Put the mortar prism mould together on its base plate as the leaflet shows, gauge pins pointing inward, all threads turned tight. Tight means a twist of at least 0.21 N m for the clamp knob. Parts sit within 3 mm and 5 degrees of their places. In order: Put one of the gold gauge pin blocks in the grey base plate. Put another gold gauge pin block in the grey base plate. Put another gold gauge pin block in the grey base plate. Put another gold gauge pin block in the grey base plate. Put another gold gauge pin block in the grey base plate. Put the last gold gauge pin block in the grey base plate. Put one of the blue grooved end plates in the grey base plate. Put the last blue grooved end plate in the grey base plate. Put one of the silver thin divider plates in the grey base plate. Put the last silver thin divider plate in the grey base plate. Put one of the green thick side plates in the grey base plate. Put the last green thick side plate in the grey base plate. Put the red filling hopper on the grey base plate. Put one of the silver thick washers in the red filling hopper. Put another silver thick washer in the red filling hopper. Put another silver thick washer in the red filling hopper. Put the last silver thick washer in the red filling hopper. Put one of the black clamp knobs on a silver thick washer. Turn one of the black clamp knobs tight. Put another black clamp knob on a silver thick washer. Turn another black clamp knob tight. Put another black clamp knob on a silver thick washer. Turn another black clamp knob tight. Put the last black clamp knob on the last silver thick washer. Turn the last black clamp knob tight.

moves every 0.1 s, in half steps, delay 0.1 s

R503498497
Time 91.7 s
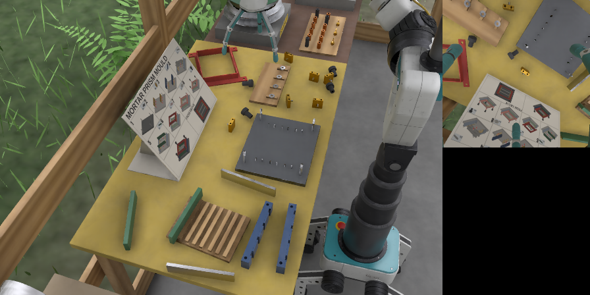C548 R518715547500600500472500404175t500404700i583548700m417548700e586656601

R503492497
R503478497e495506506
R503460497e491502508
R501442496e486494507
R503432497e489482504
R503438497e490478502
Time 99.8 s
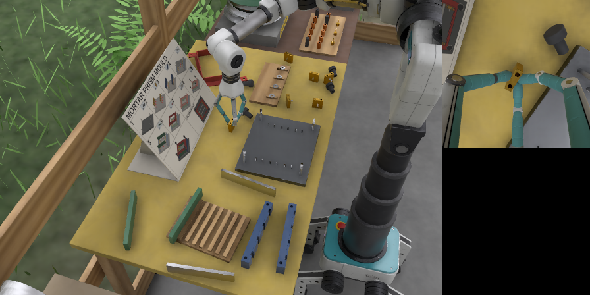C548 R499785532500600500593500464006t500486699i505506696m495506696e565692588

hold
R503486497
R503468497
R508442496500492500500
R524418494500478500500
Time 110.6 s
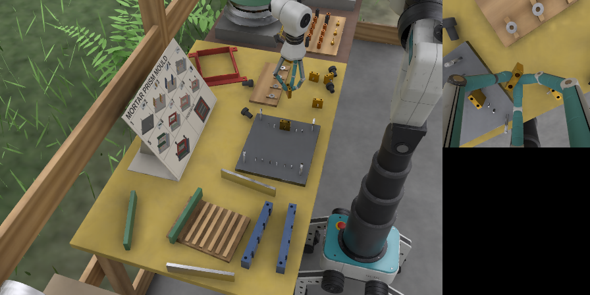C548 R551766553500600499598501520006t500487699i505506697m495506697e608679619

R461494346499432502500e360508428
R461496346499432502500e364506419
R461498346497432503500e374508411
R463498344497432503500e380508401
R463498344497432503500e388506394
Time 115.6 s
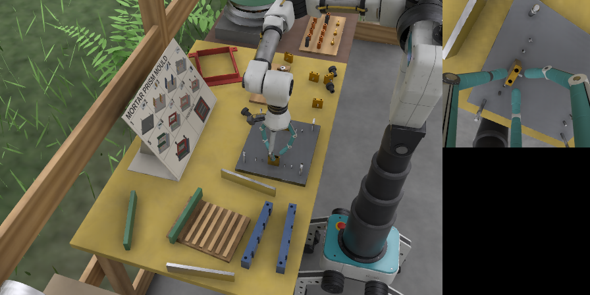C548 R534777488501600501535499594033t500477699i520512699m480511699e553688572

R579482627500578500500e593482629
R586492638500586500500e614488636
R587496642500590500500
R589498641500590500500
R589500641501590498500
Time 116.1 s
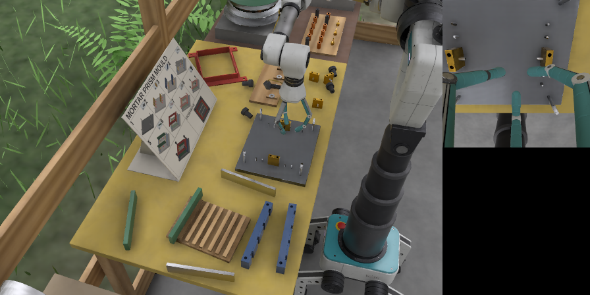C548 R549773514500600500579500562040t500474699i523513699m477513699e572685598

R589500641501590498500
R590498639501592498500e696484589
R589498641503592500500e709478574
R589498641503590500500e721472556
R589498641501590498500
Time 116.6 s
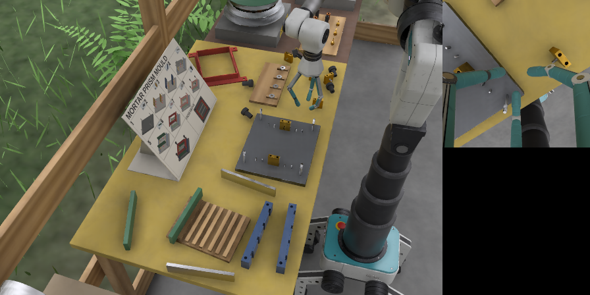C548 R567773544500600500600500501040t500474699i523513699m477513699e610683620

R589498641501590498500
R589498641501590498500
R587498639502590501500
R582498630502584501500
R573498615501574498500e653476456
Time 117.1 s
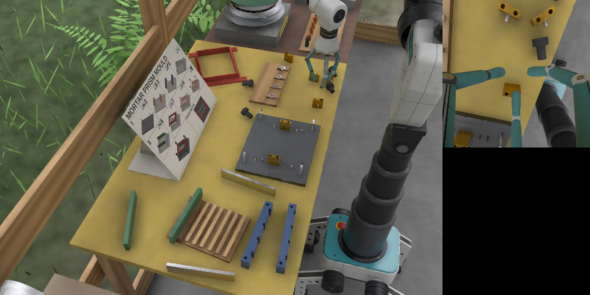C548 R585773574500600499580500440040t500474699i523513699m477513699e656677622

R558496590501558498500e611486460
R539498563501542498500
R523498535
R511498515
hold
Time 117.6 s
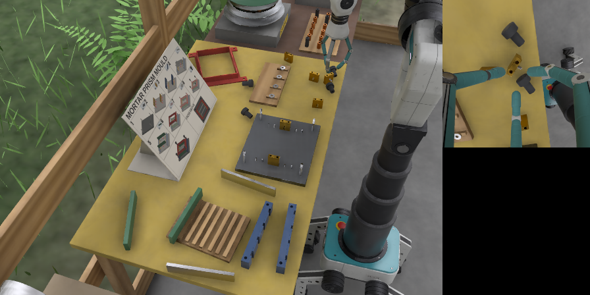C548 R596773592500600499550500413040t500474699i523513699m477513699e678674615

hold
hold
R500512497
R500528497
R500544497
R500550497502502501500
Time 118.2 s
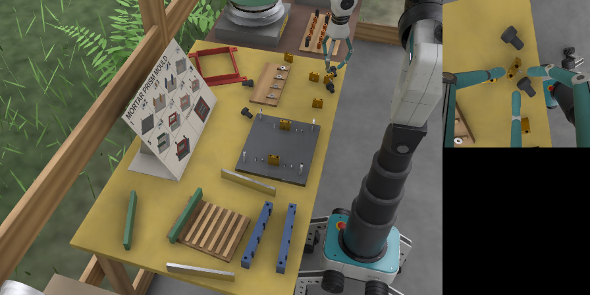C548 R597775593500600500549500413040t500474699i523513699m477513699e678674615

R498548496
R500542497
R500528497
hold
hold
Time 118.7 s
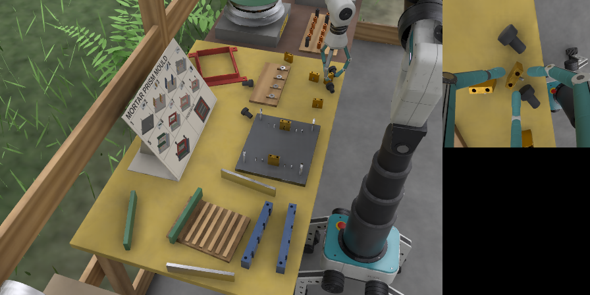C548 R597785593500600500548500412040t500474699i523513699m477513699e674674617

hold
hold
Rt500506500i495497500m505497500
Rt500511500i490495500m510494500
Rt500512500i490494500m510494500
Rt500502500i498499500m501499500
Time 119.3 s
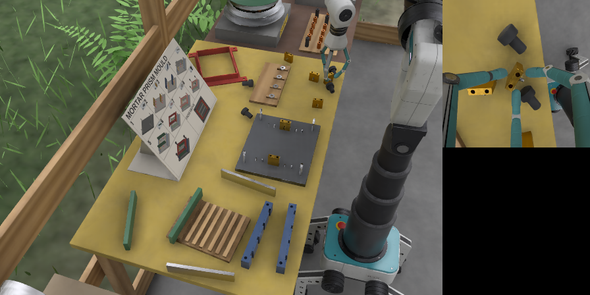C548 R596785593500600500548500412028t500480700i518510699m482510700e673675617

Rt500506498i493496497m507496497
Rt500513496i485491494m515491494
Rt500520493i476486490m525486490
Rt500520492i483487492m518487492
Rt500521492i488487494m512487494
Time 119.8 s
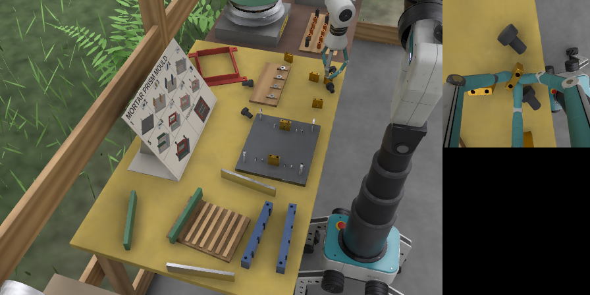C548 R596785593500600500548500412007t500486699i505506697m495506697e673675617

Rt500519493i484487492m515487492
R500488497m516487492
R500468497
R500438497
R501402496
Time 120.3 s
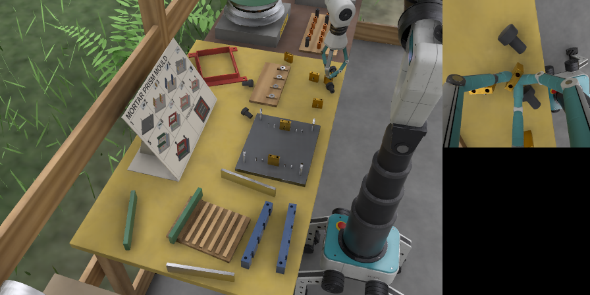C548 R596784593500600500548500412006t500487699i504506697m496506697e674674617

R492384478500488500500e534500487
R478388448500470500500
R462416411498448499500
R446450383498432499500
R438478365498420499500
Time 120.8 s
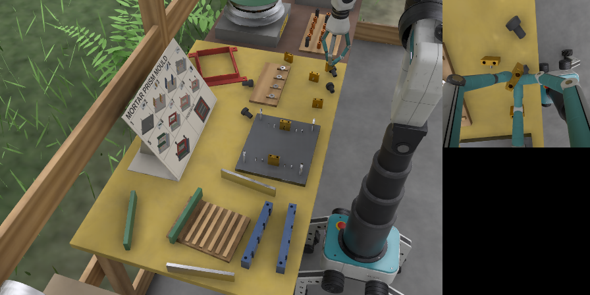C548 R593764587499600500560501420006t500487699i504506697m496506697e675674616

R434492357499416502500
R435498353499414502500
R435498353499414502500
R435496353499414502500e296520495
R435496353497414500500e295514475
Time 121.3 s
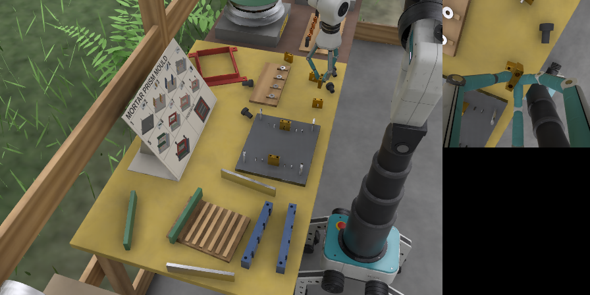C548 R580762558500600500594500467006t500487699i504506697m496506697e638678624

R436496354497414503500e301508455
R438498352497414503500
R438498352497412503500
R436496354497412503500
R435496353497414503500e347504397
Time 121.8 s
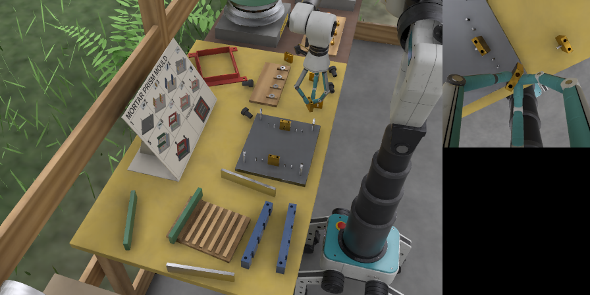C548 R566762528499600498596501528006t500487699i504506697m496506697e593681613

R436496354499414504500
R436498354499416504500
R440498357499416504500
R444504370497424503500
R454516392497436503500
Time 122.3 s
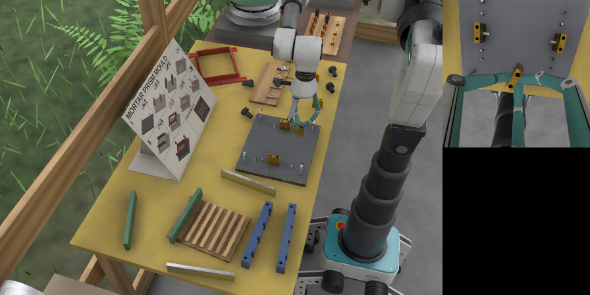C548 R553762499499600497561502579006t500487699i504506697m496506697e562682588

R467534421497452503500
R481552451499470504500
R490560474
R497560487499494502500
R499546494
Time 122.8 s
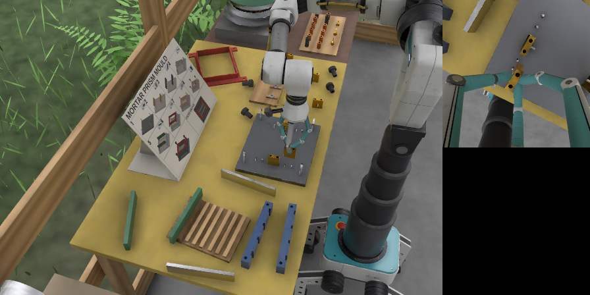C548 R546769483499600497532504595006t500487699i504506697m496506697e553687573

hold
R501510498
hold
hold
hold
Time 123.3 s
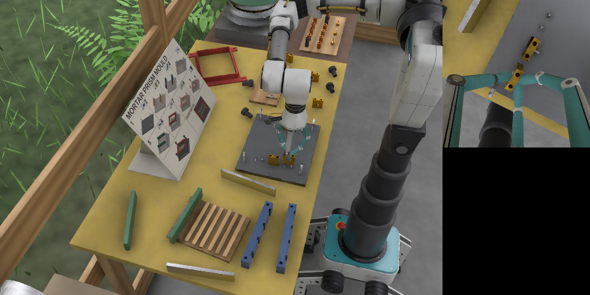C548 R545776482499600496531504595006t500487699i504506697m496506697e554690572

R503500497
R503504497
R500508497502500501500
R500510497
R501514496504502501500
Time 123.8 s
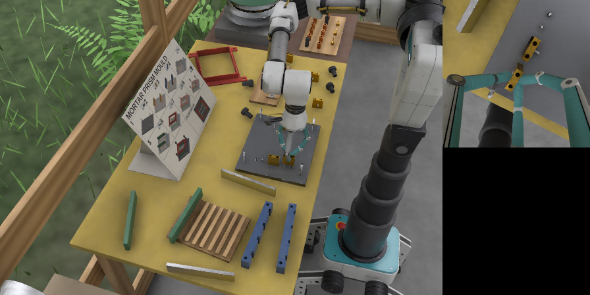C548 R545777482499600496531504595006t500487699i504506697m496506697e554691572

R501516496507502498500
R499518494508500496500
R499518494508500496500
R501512496
R501506496
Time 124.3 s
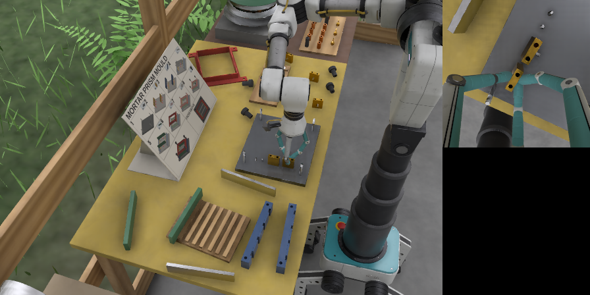C548 R545781482500600501532499595006t500487699i504506697m496506697e552692569

R503500497502500501500
hold
R501498498
hold
hold
hold
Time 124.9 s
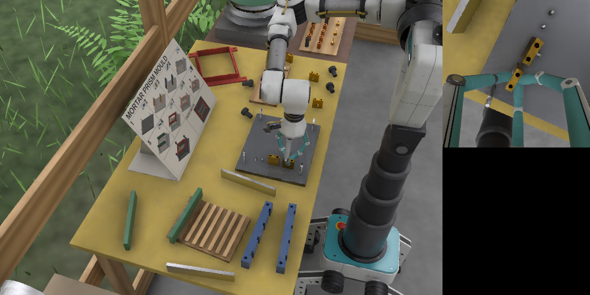C548 R545781482500600502532499595006t500487699i504506697m496506697e552693568

R501498498
hold
hold
R501500498t500510497i492494497m508493497
Rt500501500i500500501m500500501
Rt500499500i501500500m499500500
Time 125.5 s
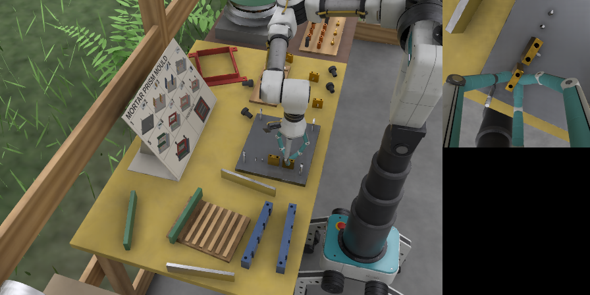C548 R545781482500600501532499595007t500487699i505507697m495507697e552693568

Rt500498500i501500500m499500500
Rt500498500i502500499m498500499
Rt500498499i502501499m498501499
Rt500495500i508502501m492503501
Ri509502502m491502502
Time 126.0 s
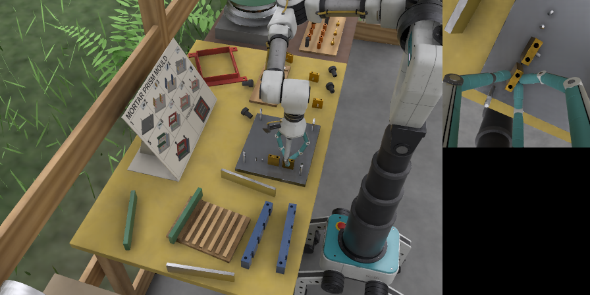C548 R545782482500600502532499595013t500483698i507508697m493508697e552693568

Rt500498501i508501502m492501502
hold
Rm498500501
Ri501501501
Rm499500500
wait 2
R502476501500502500500
R505458509500508500500t500497500i503501500m497502500e503472515
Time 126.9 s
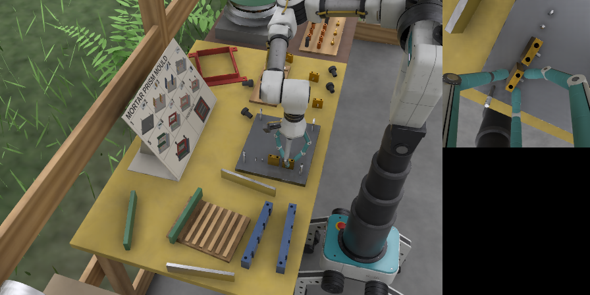C548 R545782482500600502532499595027t500480699i517511700m483510699e552693568

R513448534500532500500t500494500i506503500m494503500
R525452564500556500500
R533468595500580500500
R538482612502594501500t500499500
R541494620502600501500
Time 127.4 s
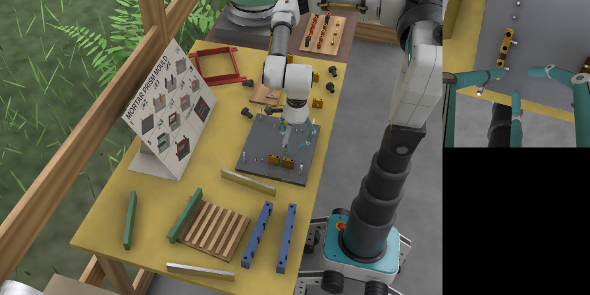C548 R548773491500600501556499583040t500474699i523513700m477513699e556688578

R543498621502602501500
R543500621500604500500
R543500621500604500500e622492606
R541500620500604500500
R541498620502604501500
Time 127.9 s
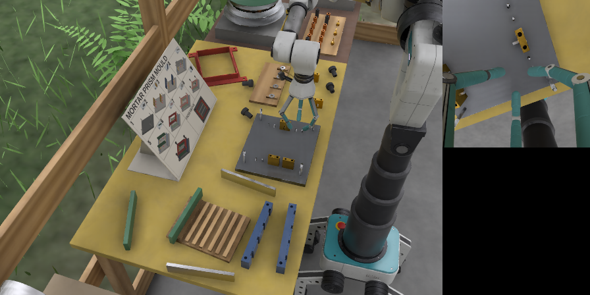C548 R556773517500600500597500524040t500474699i523514700m477513699e577689602

R542498618502604501500
R544498619502604501500
R544498619500604500500
R543498621500604500500
R543498621500604500500
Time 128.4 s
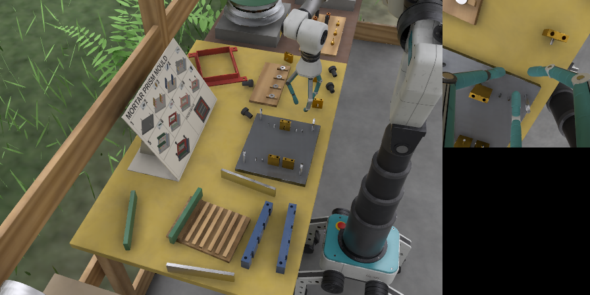C548 R565773543500600500587500451040t500474699i523514700m477513699e608686618

R541498620500604500500
R541500620500604500500
R540498621501604498500
R543498621501604498500
R543498621501602498500
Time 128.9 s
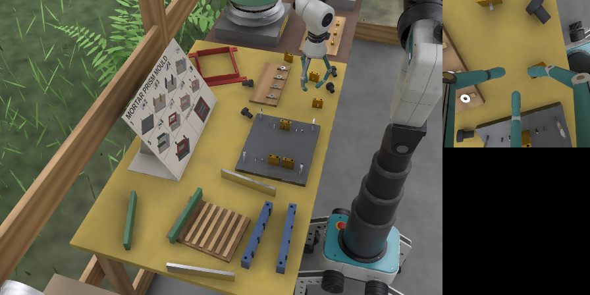C548 R573773568500600500530500405040t500474699i523514700m477513699e639681624

R541498614502598501500
R535498605502588501500
R529498581500570500500
R520498558500552500500
R513498531500530500500
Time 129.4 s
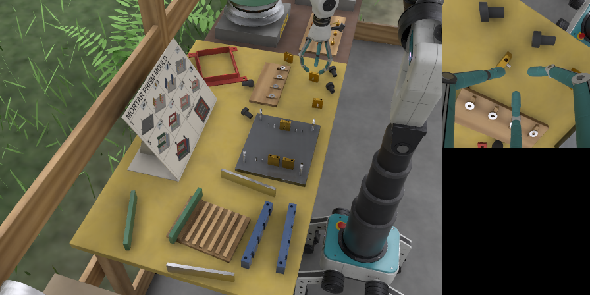C548 R580773592500600500464500407040t500474699i523514700m477513699e660676621

hold
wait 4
R500496497
hold
hold
R501512496
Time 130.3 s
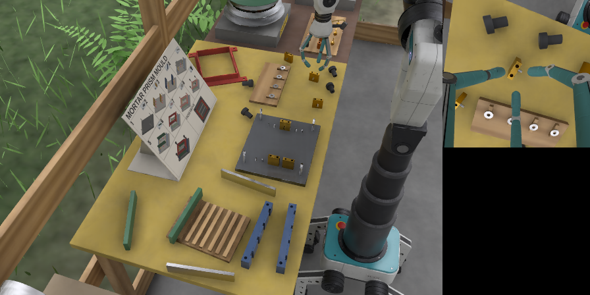C548 R582773596500600500452499412040t500474699i523514700m477513699e663675620

R501526496
R501542496
R500548497
R498548496
R500542497503502500500
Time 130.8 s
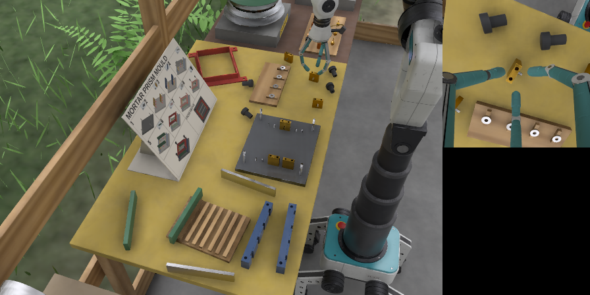C548 R582779596500600499452499412040t500474699i523514700m477513699e661676621

R500526497
hold
R501504498500500500500
R503500497
hold
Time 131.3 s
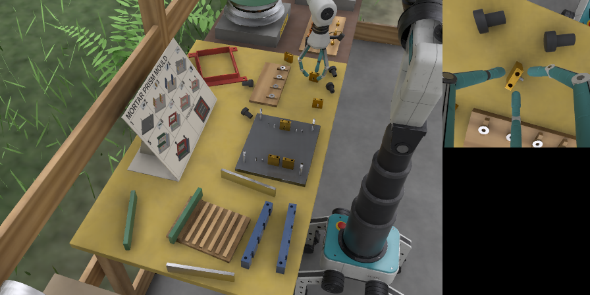C548 R581785596500600500452500412040t500474699i523514700m477513699e659677622

hold
Rt500505500i495497500m504498500
Rt500511500i490494500m509495500
Rt500512500i489494500m510495500
Rt500510500i490494500m510495500
Rt500505500i495497500m504498500
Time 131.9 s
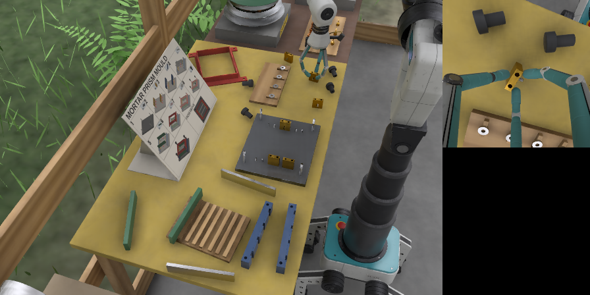C548 R581785596500600500452500412021t500484699i514509700m484509699e659677622

Rt500500499m504497500
Rt500506498i494495497m505496498
Rt500514495i485490493m514491494
Rt500521492i478486489m520487490
Rt500522492i482486491m517487491
